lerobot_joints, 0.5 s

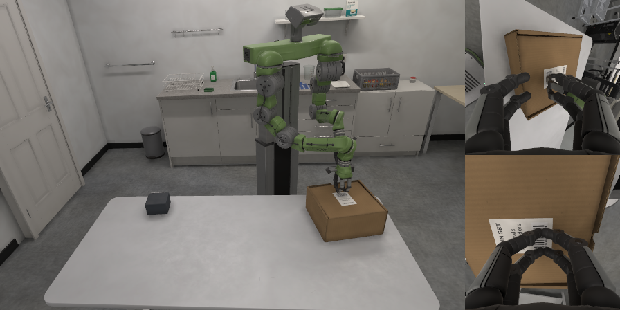R joints -27 -11 47 64 136 123 6, 449 -16 167, 3 -1 -100, -93 37 -3, 0, tips 19 -7 146, 18 6 146, -18 8 145, -18 -4 145. L joints -25 -48 36 122 25 -90 -153, 372 72 257, 53 -21 -82, 75 -34 57, 40, tips 18 28 147, 18 -28 146, -18 -28 146, -18 28 147. Torso joints 841. Base. Camera 1342 -1084 1102, -78 40 -47, 48 87 -6
{"right_j1.pos": -27.0, "right_j2.pos": -10.6, "right_j3.pos": 47.0, "right_j4.pos": 64.3, "right_j5.pos": 135.8, "right_j6.pos": 123.3, "right_j7.pos": 5.9, "right_grip.pos": 0, "right_thumb_x.pos": 18.6, "right_thumb_y.pos": -6.5, "right_thumb_z.pos": 145.7, "right_index_x.pos": 18.4, "right_index_y.pos": 5.6, "right_index_z.pos": 145.6, "right_middle_x.pos": -18.4, "right_middle_y.pos": 7.7, "right_middle_z.pos": 145.4, "right_ring_x.pos": -18.4, "right_ring_y.pos": -4.2, "right_ring_z.pos": 145.4, "left_j1.pos": -24.8, "left_j2.pos": -48.1, "left_j3.pos": 35.7, "left_j4.pos": 122.5, "left_j5.pos": 24.7, "left_j6.pos": -89.6, "left_j7.pos": -153.0, "left_grip.pos": 32, "left_thumb_x.pos": 18.3, "left_thumb_y.pos": 27.9, "left_thumb_z.pos": 146.5, "left_index_x.pos": 18.4, "left_index_y.pos": -28.3, "left_index_z.pos": 146.5, "left_middle_x.pos": -18.4, "left_middle_y.pos": -27.6, "left_middle_z.pos": 146.4, "left_ring_x.pos": -18.4, "left_ring_y.pos": 27.7, "left_ring_z.pos": 146.7, "t1.pos": 841.1, "forward.pos": 0.0, "left.pos": 0.0, "turn_left.pos": 0.0}

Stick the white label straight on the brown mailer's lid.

{"right_j1.pos": -20.6, "right_j2.pos": -27.3, "right_j3.pos": 62.3, "right_j4.pos": 74.5, "right_j5.pos": 126.2, "right_j6.pos": 136.5, "right_j7.pos": -9.6, "right_grip.pos": 31, "right_thumb_x.pos": 18.6, "right_thumb_y.pos": -27.5, "right_thumb_z.pos": 146.7, "right_index_x.pos": 18.4, "right_index_y.pos": 27.6, "right_index_z.pos": 146.6, "right_middle_x.pos": -18.4, "right_middle_y.pos": 27.7, "right_middle_z.pos": 146.4, "right_ring_x.pos": -18.4, "right_ring_y.pos": -28.2, "right_ring_z.pos": 146.4, "left_j1.pos": -24.7, "left_j2.pos": -48.0, "left_j3.pos": 35.6, "left_j4.pos": 122.4, "left_j5.pos": 24.8, "left_j6.pos": -89.6, "left_j7.pos": -153.0, "left_grip.pos": 32, "left_thumb_x.pos": 18.3, "left_thumb_y.pos": 28.2, "left_thumb_z.pos": 146.5, "left_index_x.pos": 18.4, "left_index_y.pos": -28.4, "left_index_z.pos": 146.4, "left_middle_x.pos": -18.4, "left_middle_y.pos": -27.7, "left_middle_z.pos": 146.3, "left_ring_x.pos": -18.4, "left_ring_y.pos": 28.0, "left_ring_z.pos": 146.8, "t1.pos": 841.2, "forward.pos": 0.0, "left.pos": -0.1, "turn_left.pos": 0.0}
